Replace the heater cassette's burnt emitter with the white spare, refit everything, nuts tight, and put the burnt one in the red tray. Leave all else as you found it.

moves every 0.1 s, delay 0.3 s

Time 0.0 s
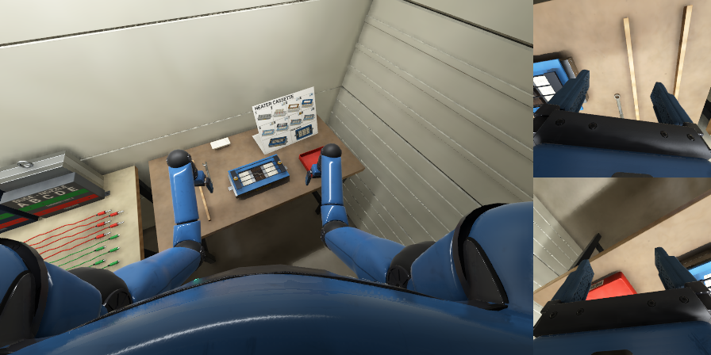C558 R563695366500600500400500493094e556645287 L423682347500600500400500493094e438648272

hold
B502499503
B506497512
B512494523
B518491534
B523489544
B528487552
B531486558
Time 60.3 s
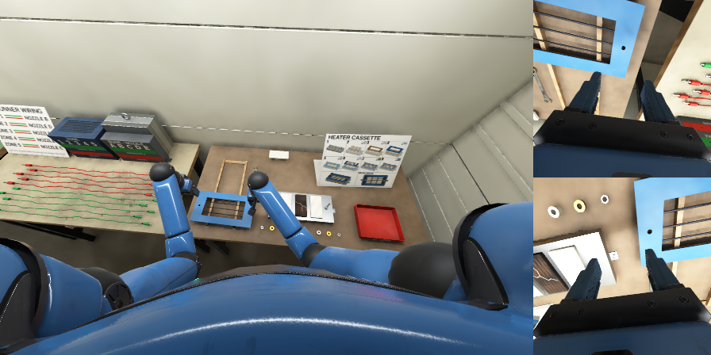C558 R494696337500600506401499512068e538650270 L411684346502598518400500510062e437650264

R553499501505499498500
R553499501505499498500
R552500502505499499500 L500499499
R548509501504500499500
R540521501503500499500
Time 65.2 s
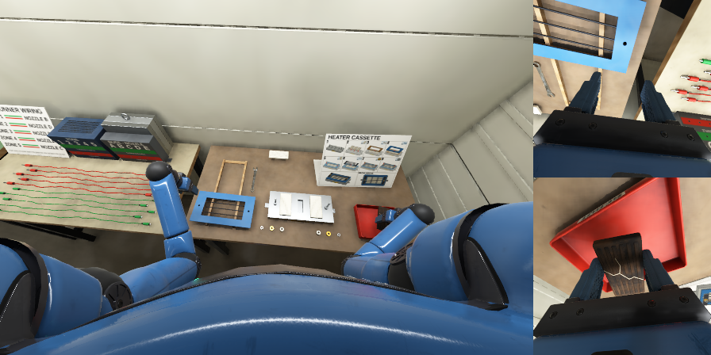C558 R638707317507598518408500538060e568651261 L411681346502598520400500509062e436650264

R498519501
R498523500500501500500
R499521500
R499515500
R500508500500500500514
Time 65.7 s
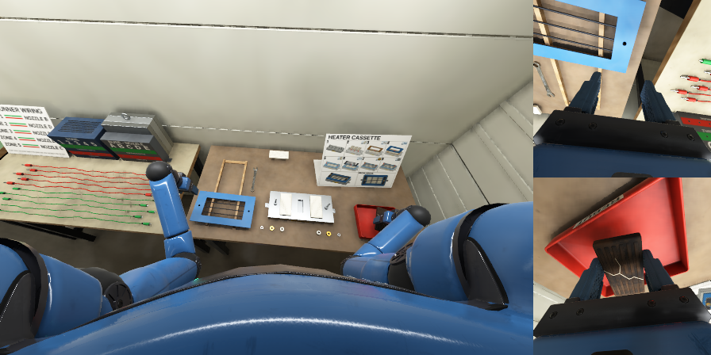C558 R637711318507598518408500539060e567651261 L411681346502598520400500509062e436650264

hold
R500500499
hold
hold
hold
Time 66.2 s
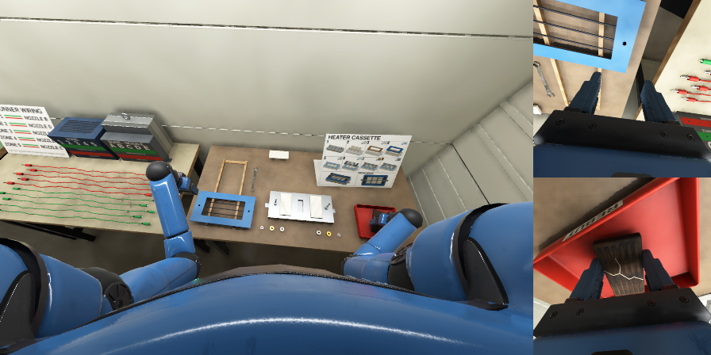C558 R638719318508598518408500539062e568651262 L411681346502598520400500509062e437650264

R500487500
R497473500500500500504
R486465501500499500500
R474464501
R461474501500499500500
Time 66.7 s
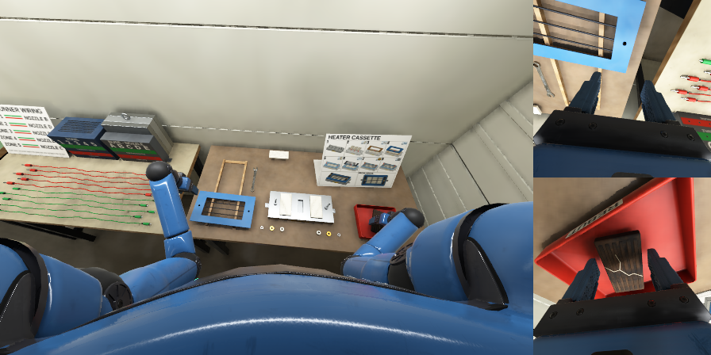C558 R637715318508598518408500540074e568651261 L411681346502598520400500509062e436650264

R451486502
R447492502500499501500
R447494502500498501500
R447495502
R447494502500498500500
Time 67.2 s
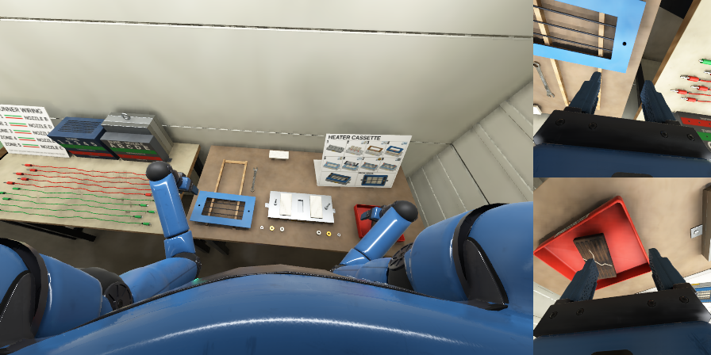C558 R618701318508598518408500538078e557653255 L411681346502598520400500509062e437650264

R447494503
R447494503500499501500
R446494502500498501500
R447494502
R447495502
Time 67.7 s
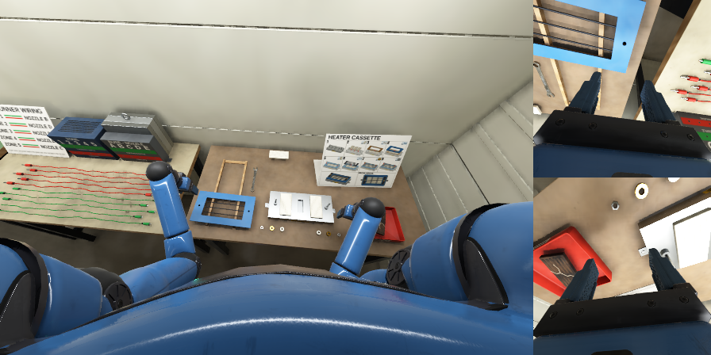C558 R590698320508598518407501536078e547652241 L411681346502598520400500509062e437650264

R450495502500498501500
R459495502
R470497501
R484499501
R495500500
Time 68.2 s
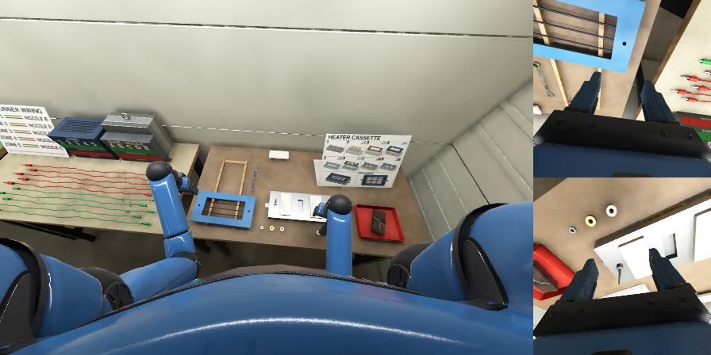C558 R562694321508598518406501533078e550651232 L411681346502598520400500509062e437650264

hold
hold
B500501501
B505504508
B513511521
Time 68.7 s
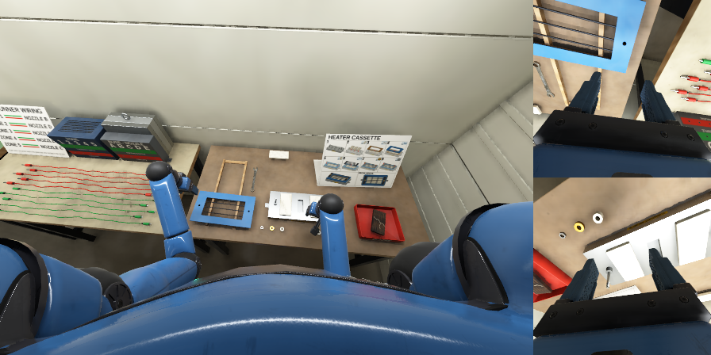C558 R556694321507598518405501533078e552651232 L411681346502598520400500509062e437650264

R498500502500500500500 B521518534
B526524544
B529527549
B529526549
B525523543
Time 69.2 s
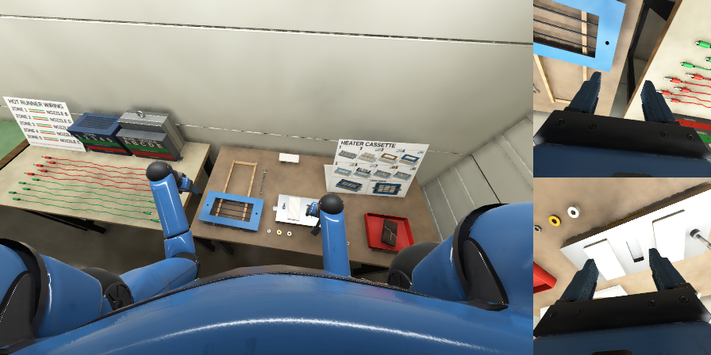C557 R555694322506598519405500533078e551651231 L410680347501598520400499509062e437650265

B519517533
B511510519
hold
hold
hold
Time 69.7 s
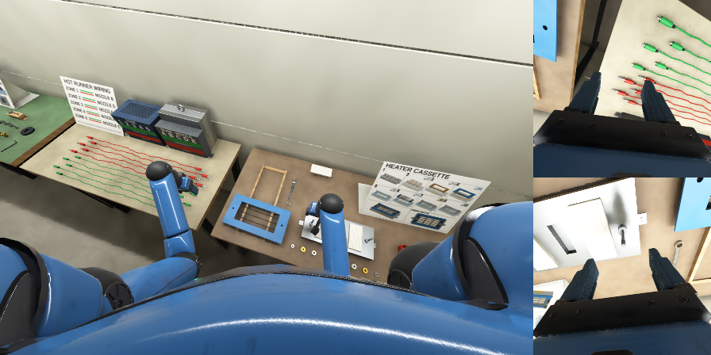C558 R557694321507598518405501533078e555651230 L412682346503598519400501509062e439650263

hold
hold
hold
hold
hold
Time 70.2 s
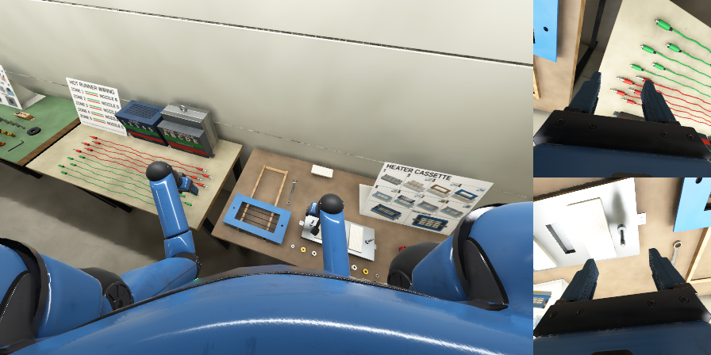C558 R556694322506598519405500533078e551651232 L411681346502598520400500509062e436650264

hold
hold
R503499508500496500500
R506497517500491500500
R509496525500486500500
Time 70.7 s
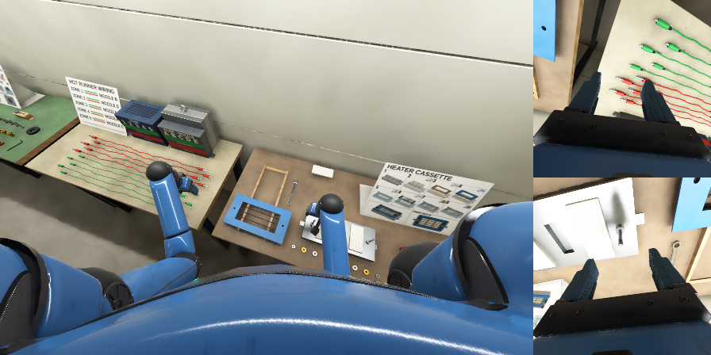C558 R556694321507598519405500533078e552651232 L411681346502598520400500509062e436650264

R512496529500483500500
R513495531500482500500
R514494531500482500500
R514494531500483500500
R513494531500483500500
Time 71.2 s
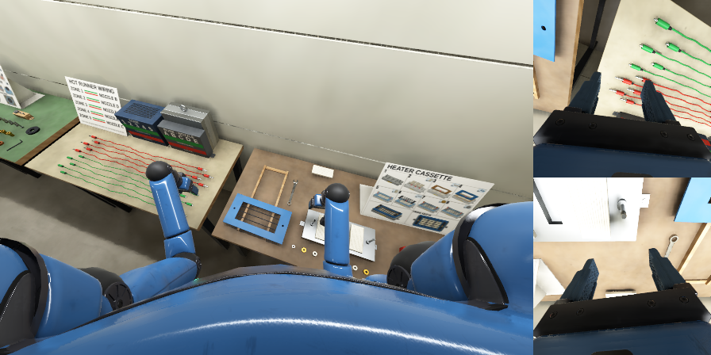C558 R561692333502598520401500510078e552652242 L411681346502598520400500509062e437650264

R512494531500482500500
R512495530500482500500
R513495531501482499500
R513494531501483500500
R513494530500483500500
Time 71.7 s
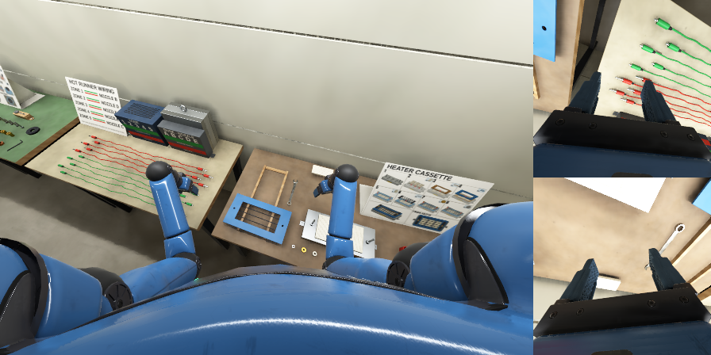C558 R568689350495598519403499476078e554652262 L411681346502598520400500509062e437650264

R513495530500482500500
R513495530500482500500
R513494530500483500500
R513494530501482500500
R513494530501482499500
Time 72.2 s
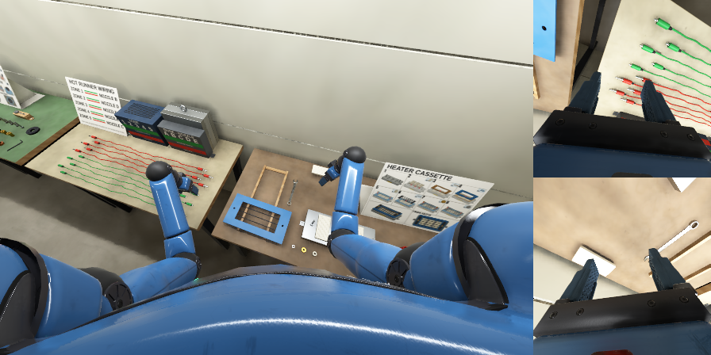C558 R575687367489598516417499444078e560647281 L411681346502598520400500509062e436650264

R513494530500483499500
R513494530500483500500
R513495530501482500500
R513495529501483500500
R510495523500487500500
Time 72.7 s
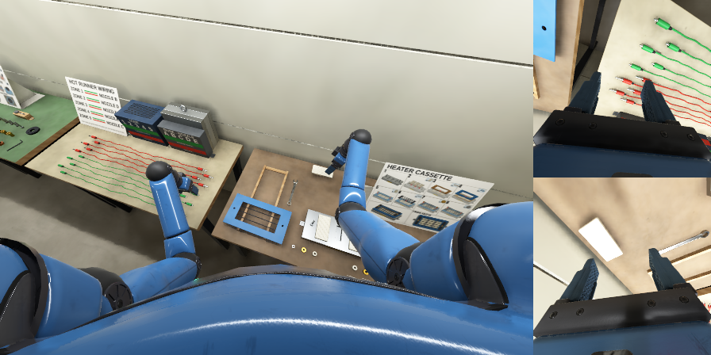C558 R582684384484598511440499420078e567637300 L411681346502598520400500509062e437650264

R507496516500491500500
R504498508501495499500
hold
R500499499500500500500
hold
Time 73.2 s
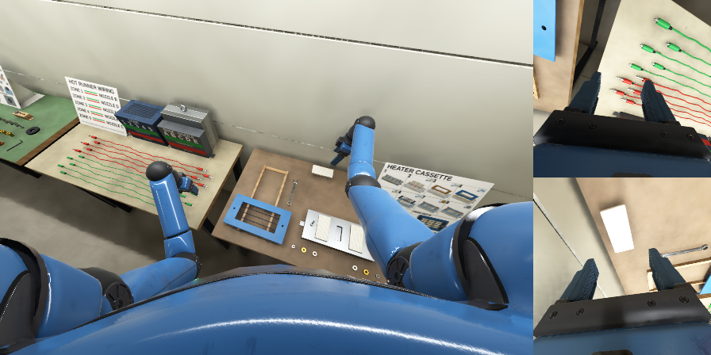C558 R588682396482598507463500407078e574621316 L411681346502598520400500509062e436650264

hold
R500501500
R500504500e500505500 L500504500e500504500
R500510500e500511500 L500510500e500511500
R500517500e500518500 L500517499e500518500
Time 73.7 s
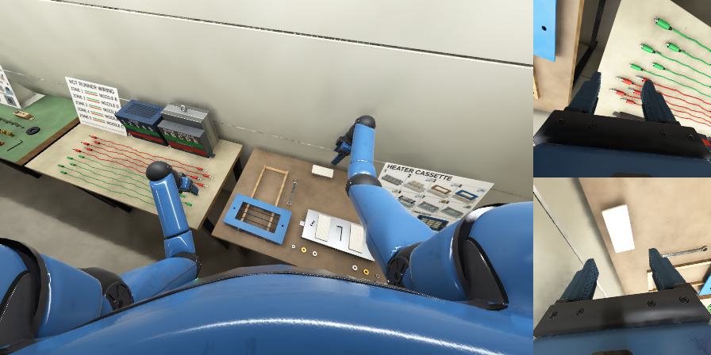C558 R588682397482598507463500407078e574620317 L411681346502598520400500509062e437650264

R500522500e500521500 L500523500e500521499
R500527500e500521500 L500527500e501521498
R500524500e500521500 L500524500e500520499
R500519500e500521499 L500520500e500520500
R500520500e500521499 L500519500e500520500
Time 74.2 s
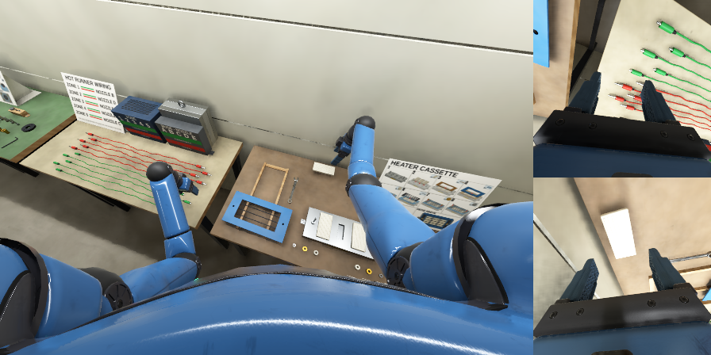C558 R588683397482598507463500407078e574619317 L411682346502598520400500509062e437649264

R500520500e500521500 L500519500e500520500
R500519500e500521500 L500519500e500521500
R500519500e500522499 L500520500e500521500
R500521500e500522499 L500521500e500521500
R500518500e500522499 L500518500e500521501
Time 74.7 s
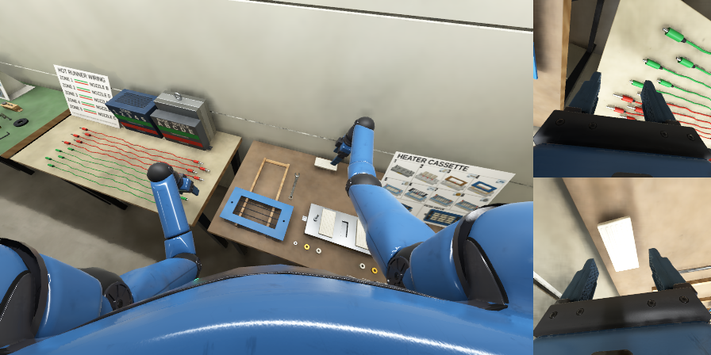C558 R588683397482598507463500407078e574619317 L411683346502598520400500509062e437649264

R500512500e500519499 L500512499e499518502
hold
hold
hold
hold
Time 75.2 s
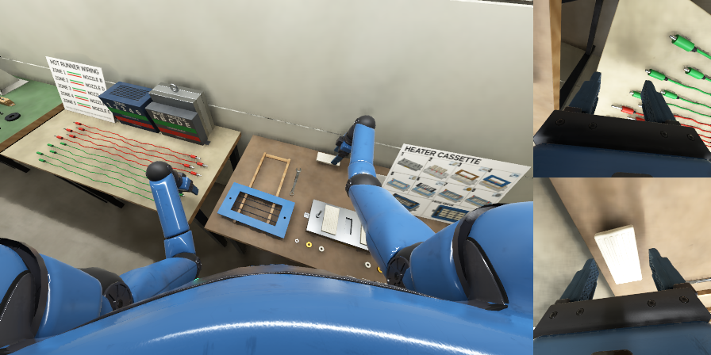C558 R588682397482598507463500407078e574620316 L411681346502598520400500510062e437649264

hold
R499509502500497500500
R498518504500495500500
R498519503500496500500
R499515501
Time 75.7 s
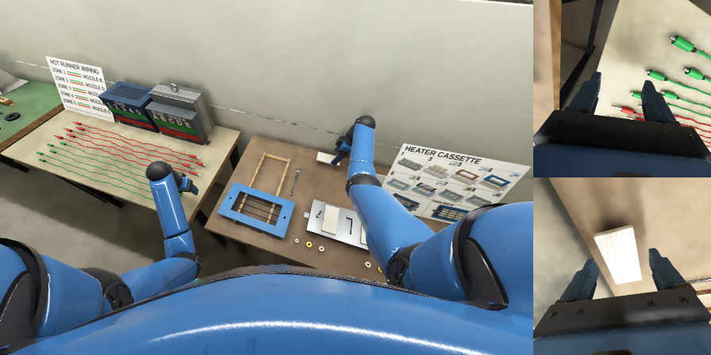C558 R588682397482598507463500407078e574620317 L411681346502598520400500509062e437650264

R500508500
hold
R500500499
R500500499500500500468
hold
